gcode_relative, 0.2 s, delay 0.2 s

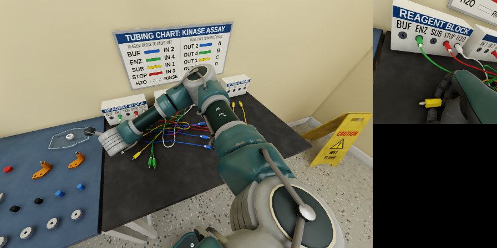R 577 -101 -2, 23 13 -96, 61 -79 4, 11, tips 18 28 107, 18 65 108, 6 44 74, -10 41 63, -22 40 58. Base. Head -41 46. Camera 115 -55 528, 53 -45 -72, -65 -76 0

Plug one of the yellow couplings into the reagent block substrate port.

G91 G1 X-1.2 Y-0.2 Z14.0 A0.0 B0.0 C0.3 S10.0
M100 (little) 0.9 -0.1 1.1
